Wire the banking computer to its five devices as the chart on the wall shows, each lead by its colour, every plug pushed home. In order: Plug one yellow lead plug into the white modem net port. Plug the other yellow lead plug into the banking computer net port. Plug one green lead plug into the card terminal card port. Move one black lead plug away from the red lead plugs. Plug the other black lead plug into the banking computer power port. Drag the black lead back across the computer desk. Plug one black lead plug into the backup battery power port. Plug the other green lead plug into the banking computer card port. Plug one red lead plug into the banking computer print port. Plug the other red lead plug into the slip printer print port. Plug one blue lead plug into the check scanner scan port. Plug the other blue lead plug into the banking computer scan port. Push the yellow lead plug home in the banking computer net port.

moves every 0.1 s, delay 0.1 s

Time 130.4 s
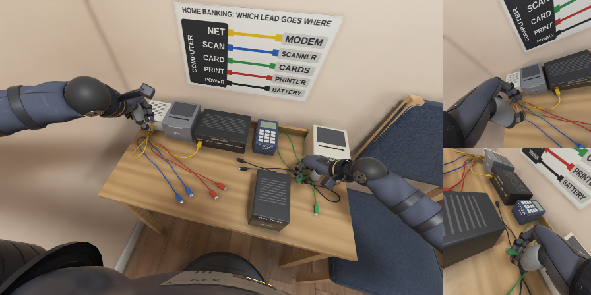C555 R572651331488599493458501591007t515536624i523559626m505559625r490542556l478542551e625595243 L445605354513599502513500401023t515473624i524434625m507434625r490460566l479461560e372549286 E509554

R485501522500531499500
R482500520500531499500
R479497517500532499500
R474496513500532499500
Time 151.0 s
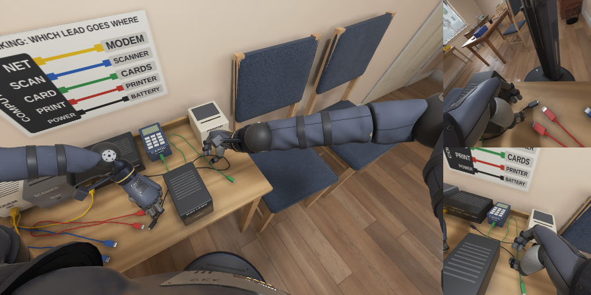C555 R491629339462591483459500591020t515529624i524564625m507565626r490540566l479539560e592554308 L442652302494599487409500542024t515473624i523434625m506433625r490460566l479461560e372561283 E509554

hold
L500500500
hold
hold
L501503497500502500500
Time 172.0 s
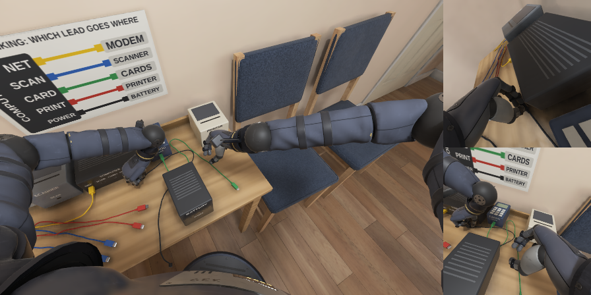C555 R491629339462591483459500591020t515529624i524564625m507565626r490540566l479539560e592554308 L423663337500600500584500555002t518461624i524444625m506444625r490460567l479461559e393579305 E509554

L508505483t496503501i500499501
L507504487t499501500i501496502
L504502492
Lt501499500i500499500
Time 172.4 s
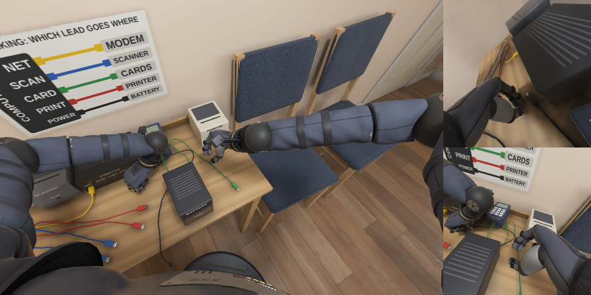C555 R491629339462591483459500591020t515529624i524564625m507565626r490540566l479539560e592554308 L426664331500600500584500555004t514463625i524444626m506444625r490460567l479461559e393580304 E509554

L501499498i500501499
hold
hold
L500496500500498500500t500504499i500496500m500497500
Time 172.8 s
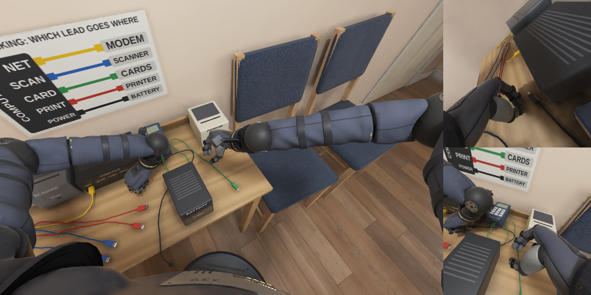C555 R491629339462591483459500591020t515529624i524564625m507565626r490540566l479539560e592554308 L427664330500600500584500555003t515462625i524444625m506444625r490460567l479461559e393580304 E509554

L500491500500496500500t500512499i500488500m500488500
L500486500500493500500t500520500i499483501m500481500
L500483500500489500500t500525500i499479501m500477500
L500487501501485500500t500524500i500476500m500477500
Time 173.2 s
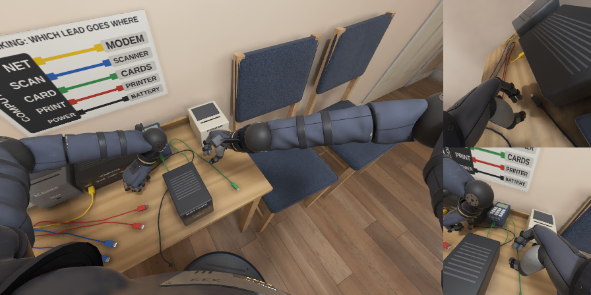C555 R491629339462591483459500591020t515529624i524564625m507565626r490540566l479539560e592554308 L427660330500600500579500562032t515477625i524430626m507429625r490460567l479461559e392579304 E509554

L500492501501481501500
L500497500501479502500
L501499500501478502500
L501500501501477502500
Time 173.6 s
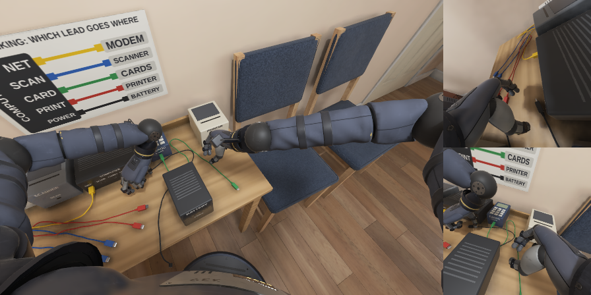C555 R491629339462591483459500591020t515529624i524564625m507565626r490540566l479539560e592554308 L427657331498600501557500582071t515497624i524410625m507410625r490460567l479461559e391578303 E509554

L501500501501477502500
L501500501501477502500
L501500501501477502500
L501500501501477501500
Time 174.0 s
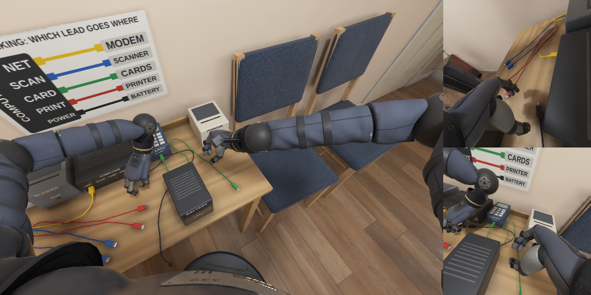C555 R491629339462591483459500591020t515529624i524564625m507565626r490540566l479539560e592554308 L427656331494600501525500597072t515497624i524410625m507410625r490460567l479461559e391579302 E509554

L500500501500478501500
L500500501500478502500
L500500501500477502500
L500499501500477502500
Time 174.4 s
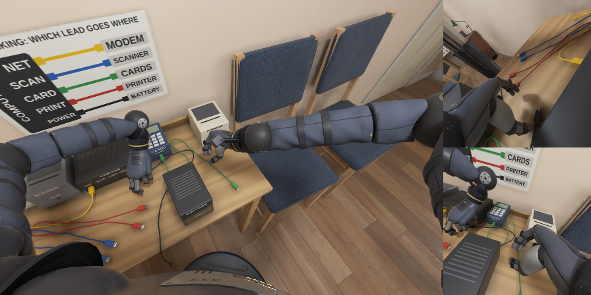C555 R491629339462591483459500591020t515529624i524564625m507565626r490540566l479539560e592554308 L427657331491600499494500600072t515497624i524410625m507410625r490460567l479461559e390580301 E509554

L501499501500478502500
L501500502500478502500
L500500501499478502500
L500501501499481501500
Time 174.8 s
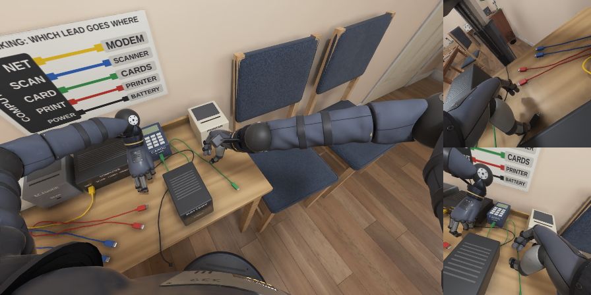C555 R491629339462591483459500591020t515529624i524564625m507565626r490540566l479539560e592554308 L427656332489599495456500590072t515497624i524410625m507410625r490460567l479461559e387580298 E509554

L500503502499485501500
L499505502500491501500
L499507502500496500500
L498508503
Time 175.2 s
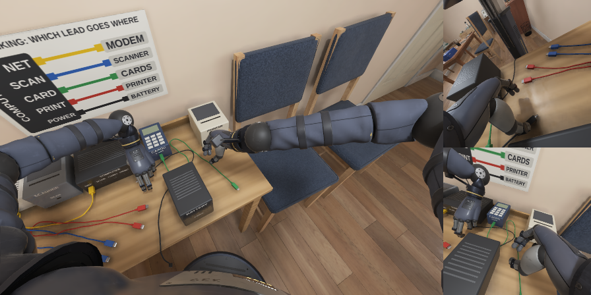C555 R491629339462591483459500591020t515529624i524564625m507565626r490540566l479539560e592554308 L427658333488599491440500580072t515497624i524410625m507410625r490460567l479461559e386580297 E509554

L499508503
L499508502
L499509501
L500509501
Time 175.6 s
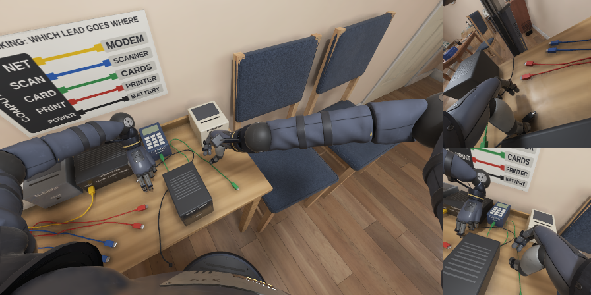C555 R491629339462591483459500591020t515529624i524564625m507565626r490540566l479539560e592554308 L426662334489599491439500579072t515497624i524410625m507410625r490460567l479461559e388582297 E509554

L500508500
L500506500
L500504500
hold
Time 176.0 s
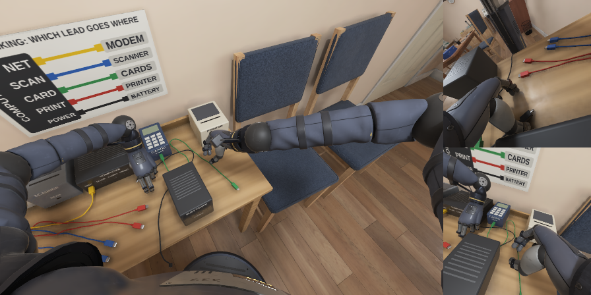C555 R491629339462591483459500591020t515529624i524564625m507565626r490540566l479539560e592554308 L426665334489599491439500580072t515497624i524410625m507410625r490460567l479461559e389584298 E509554

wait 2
Lt500491500i500509500m500508500
L500500499t500487500i500512500m500512500
Lt500488500i500512500m500512500
Lt500489500i500512500m500512500
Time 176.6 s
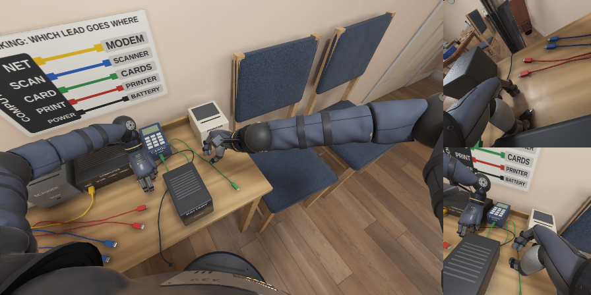C555 R491629339462591483459500591020t515529624i524564625m507565626r490540566l479539560e592554308 L426665334489599491440500580058t515490624i524417625m507417625r490460567l479461559e389584298 E509554

Lt500490500i500511500m500511500
Lt500491500i500505500m500505500
Lt500497500i500504500m500504500
Li500501500m500501500
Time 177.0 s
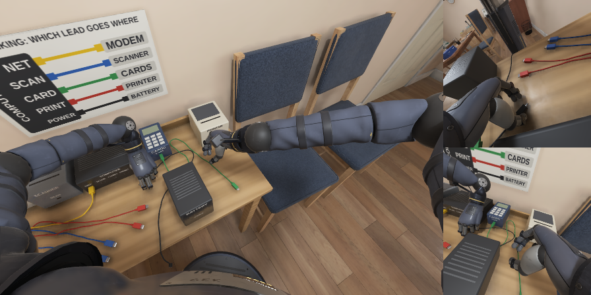C555 R491629339462591483459500591020t515529624i524564625m507565626r490540566l479539560e592554308 L426665334489599491439500580032t515477625i524430625m507430625r490460567l479461559e389584298 E509554

Lt500496499i500504499m500504499r500500499
Lt500498500i500501500m500501500
Lt500495499i500503500m500503499
Lt500501500i500499500m500499500
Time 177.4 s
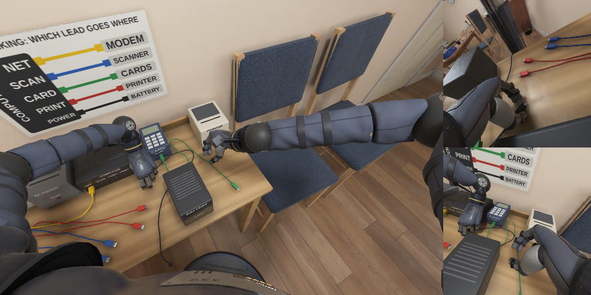C555 R491629339462591483459500591020t515529624i524564625m507565626r490540566l479539560e592554308 L426665334489599491439500580026t515474624i524433625m506432625r490460566l479461559e389584298 E509554

L501500499t500501500i500499500
hold
L500500499
L500500499
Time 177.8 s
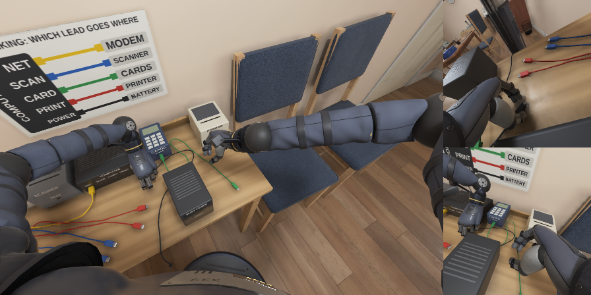C555 R491629339462591483459500591020t515529624i524564625m507565626r490540566l479539560e592554308 L426665334489599491440500580027t515474624i524432625m507432625r490460566l479461559e389584298 E509554

L501500499
L501500499
L500500498
hold
L501499499
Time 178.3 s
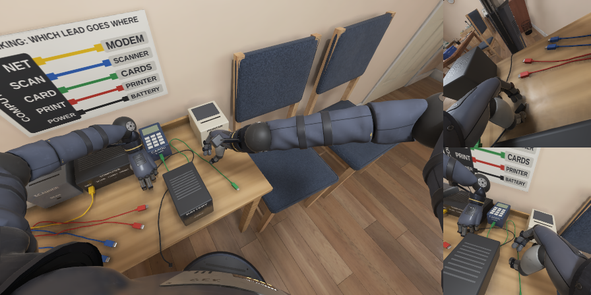C555 R491629339462591483459500591020t515529624i524564625m507565626r490540566l479539560e592554308 L427665333489599491440500580028t515475624i524432625m507432625r490460566l479461559e389584297 E509554

hold
hold
L500500499
hold
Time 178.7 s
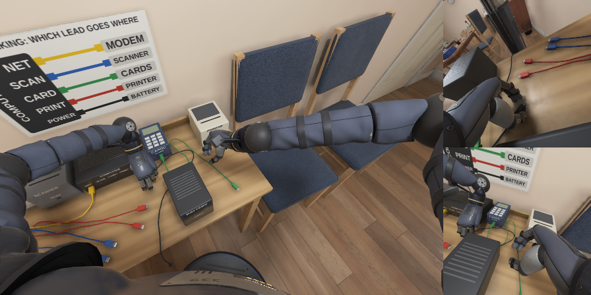C555 R491629339462591483459500591020t515529624i524564625m507565626r490540566l479539560e592554308 L427665333489599491440500580028t515475624i524432625m507432625r490460566l479461559e389584297 E509554

hold
hold
L500500501500496500500t500498500i500501500
L500500502500491500500t500492498i499504499m500503499r500500499l500500499
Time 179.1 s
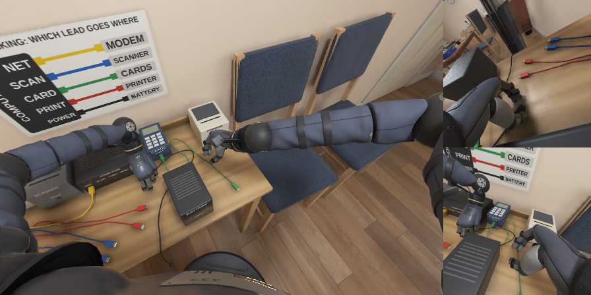C555 R491629339462591483459500591020t515529624i524564625m507565626r490540566l479539560e592554308 L427665332489599491439500580028t515475624i524432625m507432625r490460566l479461559e388584297 E509554

L499500503500487500500t500497500i500501500m500501500r500501500l500499500
L499500504500483500500t500492498i499504499m500504499r500500498l500500499
L499501504500481500500t500502501i500499501m500500501r500500501l500500501
L500500504500481500500t500504501
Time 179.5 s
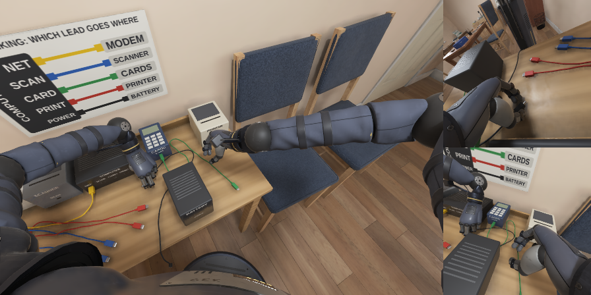C555 R491629339462591483459500591020t515529624i524564625m507565626r490540566l479539560e592554308 L427665334491599489425500567020t515469623i523434625m507434624r490460565l479461559e387583295 E509554

L500500503501485500500
L499500502501490500500
L500500502500495500500
hold
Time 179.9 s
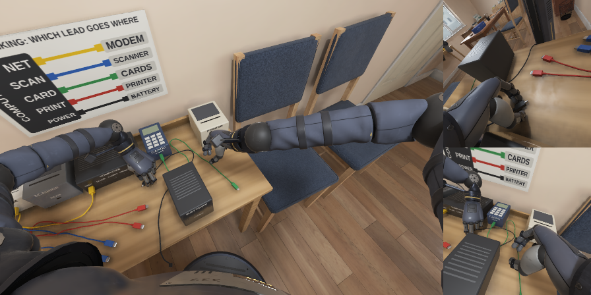C555 R491629339462591483459500591020t515529624i524564625m507565626r490540566l479539560e592554308 L427665335493599488413500549024t515473624i523434626m507434625r490460566l479461560e384583292 E509554

hold
hold
L500500498500499500500t500495500i500506500m500505500
L501501498
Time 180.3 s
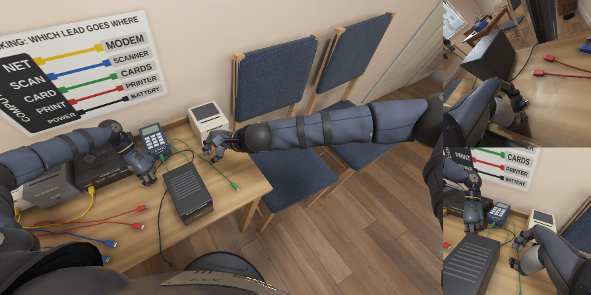C555 R491629339462591483459500591020t515529624i524564625m507565626r490540566l479539560e592554308 L427665335493599487411500546024t515473624i523434626m507434625r490460566l479461560e384583292 E509554

Lt500495500i500506500m500505500
L500500499t500496500i500506499m500505500
Lt500496500m500505500
Lt500496500i500504500m500505500
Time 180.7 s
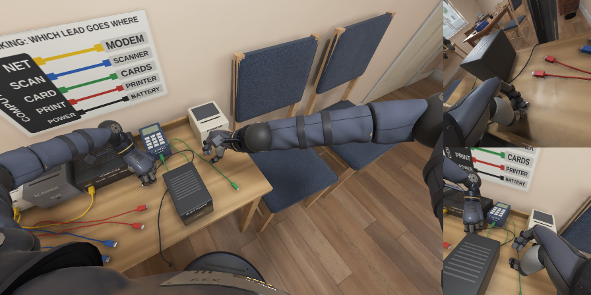C555 R491629339462591483459500591020t515529624i524564625m507565626r490540566l479539560e592554308 L427665335494599487411500546012t515468624i523441626m507440625r490460566l479461560e384583292 E509554

L500500500t501490497i499505498m499503498r500500499l500500499
Lt502480492i498510496m499508496r500500497l500500497
L500497500t503473488i498512494m499511494l501500497
L500493500i498513495r500500497
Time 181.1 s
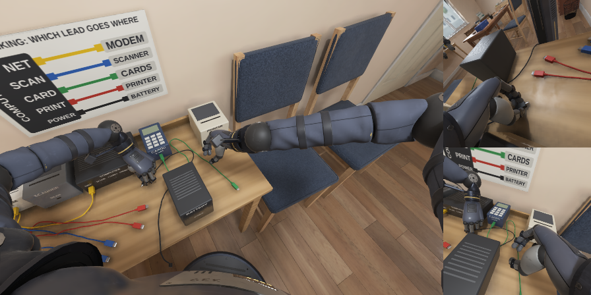C555 R491629339462591483459500591020t515529624i524564625m507565626r490540566l479539560e592554308 L427665335494599487411500546008t515465624i523442625m506442625r490460564l478461558e384583292 E509554

L499488498i497514494m499512494r500500497l501499498
L498484495t503475489r500500497l501500498
L496484490500502500500r500500497l500500498
L494488485500503500500i498515494r500500497l500500498
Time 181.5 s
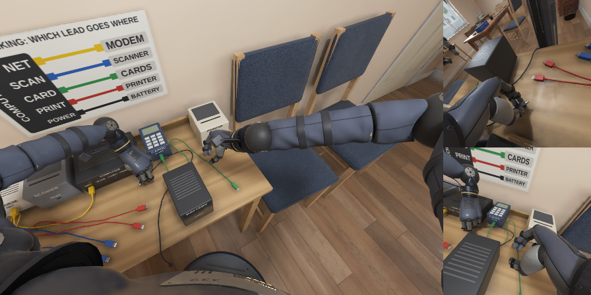C555 R491629339462591483459500591020t515529624i524564625m507565626r490540566l479539560e592554308 L426660333493599487411500546007t515464624i523442625m506442625r490460561l479460555e381580290 E509554

L492494481500504500500
L491498478500505500500r500499497l500499498
L491500478500505500500
L492500480500506500500
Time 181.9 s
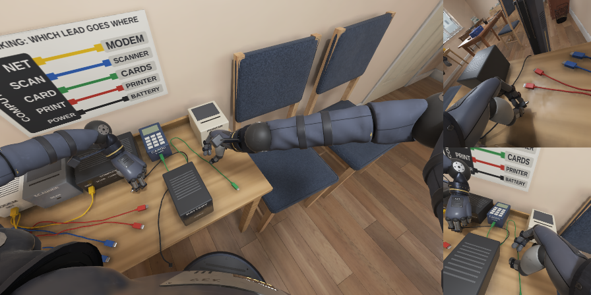C555 R491629339462591483459500591020t515529624i524564625m507565626r490540566l479539560e592554308 L423657325492599488415500552007t515464624i524442625m505442625r490460558l479460553e377575285 E509554

L494499484499510500500t502476489r499499499l500499499
L497498489499514500500
L501498494500517500500
L503497498500520500500r500498499
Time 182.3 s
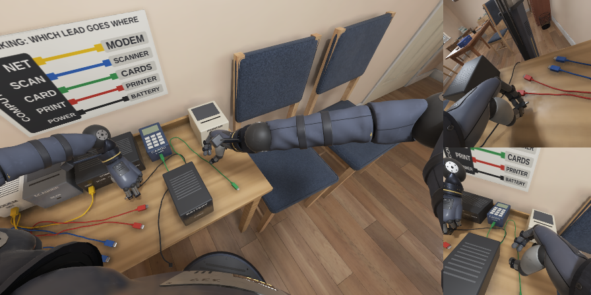C555 R491629339462591483459500591020t515529624i524564625m507565626r490540566l479539560e592554308 L420657319491599489423500564007t515464623i524442625m505442625r490459557l478459552e375573283 E509554

L504497500499523500500e509504514
L504497500499523500500
L504497500500523500500
L504497500500523500500
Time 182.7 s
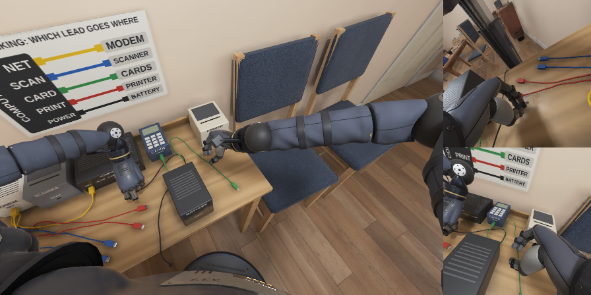C555 R491629339462591483459500591020t515529624i524564625m507565626r490540566l479539560e592554308 L422656318488599492448500585007t515464623i523442625m505442625r490457556l478458551e378575288 E509554

L504497500500522500500
L504497500500522500500
L504497501500523500500
L504498501500523500500
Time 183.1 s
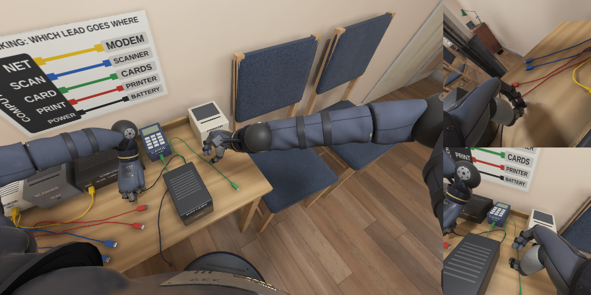C555 R491629339462591483459500591020t515529624i524564625m507565626r490540566l479539560e592554308 L423655319487599498485500599007t515464623i523442625m505442625r490457556l478458551e381577292 E509554

L505498502500523500500
L505498503500522501500
L504498503500522501500
L504498503500523500500
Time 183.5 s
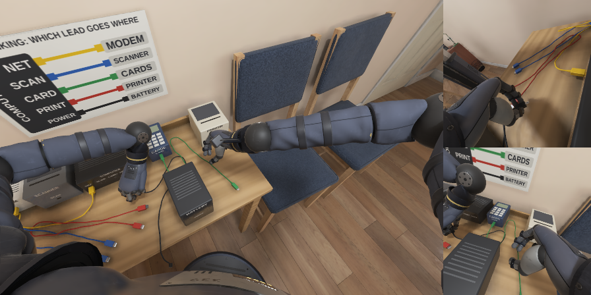C555 R491629339462591483459500591020t515529624i524564625m507565626r490540566l479539560e592554308 L425654320486599503520500598007t515464623i523442625m505442625r490457556l478458551e385579296 E509554

L504498502500523500500e506497509
L504498502500522500500e506493511
L505497503500522500500e505493510
L505498502500523500500e505493510
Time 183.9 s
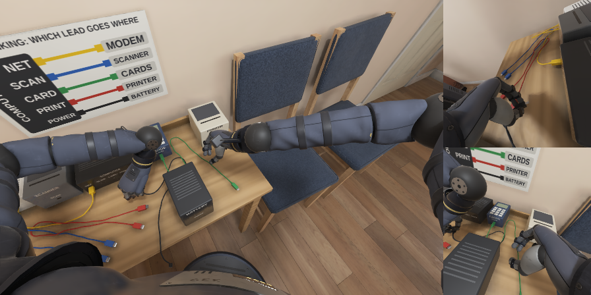C555 R491629339462591483459500591020t515529624i524564625m507565626r490540566l479539560e592554308 L427653321488599507549500587007t515464623i523442625m505442625r490457556l478458551e387578300 E509554

L504498502500523500500e505491510
L503498503500522500500e504493507
L503498502500520500500
L504498502500518500500
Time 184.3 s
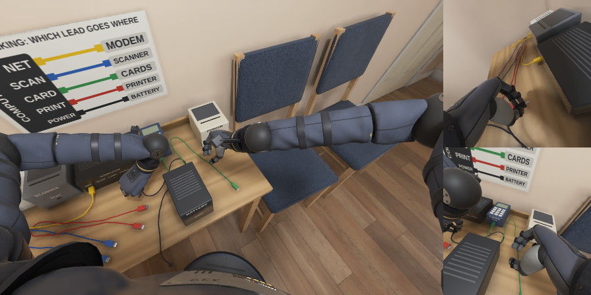C555 R491629339462591483459500591020t515529624i524564625m507565626r490540566l479539560e592554308 L429652323492599511578500562007t515464623i523442625m505442625r490457556l478458551e389574304 E509554

L503499501500513501500
L502499501500508500500
L500500501500504500500
L500500500
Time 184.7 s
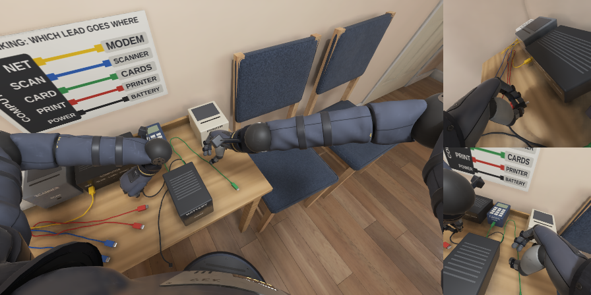C555 R491630339462591483459500591020t515529624i524564625m507565626r490540566l479539560e592554308 L430652323493599512588500548007t515464623i523442625m505442625r490457556l478458551e390574304 E509554

hold
hold
L498502504
L494504509501500500500
L490508517501499500500
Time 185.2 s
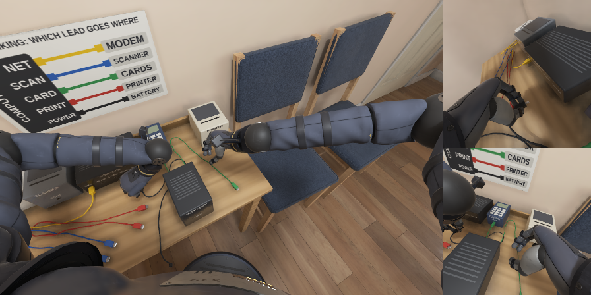C555 R491629339462591483459500591020t515529624i524564625m507565626r490540566l479539560e592554308 L430652324493599512588500547007t515464623i523442625m505442625r490457556l478458551e390574305 E509554

L487512522501499501500
L488513523502499501500
L489511520
L493508514
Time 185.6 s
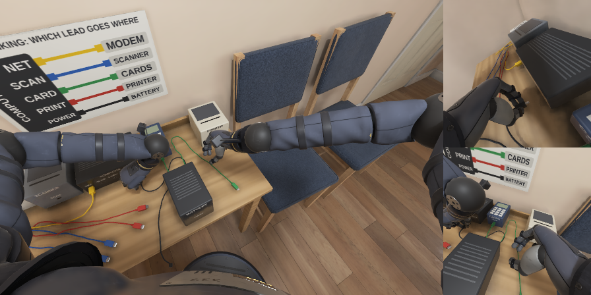C555 R491629339462591483459500591020t515529624i524564625m507565626r490540566l479539560e592554308 L425657333492599514587500548007t515464623i524442625m505442625r490457556l478458551e391575305 E509554

L497505507
L499502502
Lt502476490i497516493m500513493l500500499
hold
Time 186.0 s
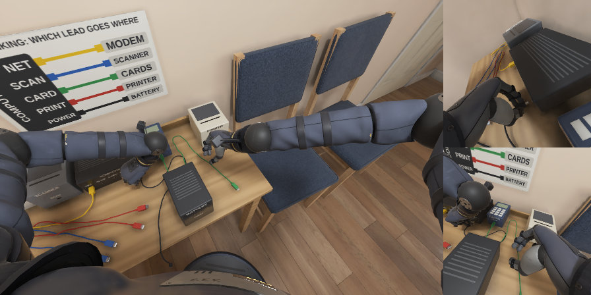C555 R491629339462591483459500591020t515529624i524564625m507565626r490540566l479539560e592554308 L422660337492599514587500549007t515464623i523442625m505442625r490457556l478458551e392575306 E509554

hold
L498499503
L496499507501500501500
L496500508
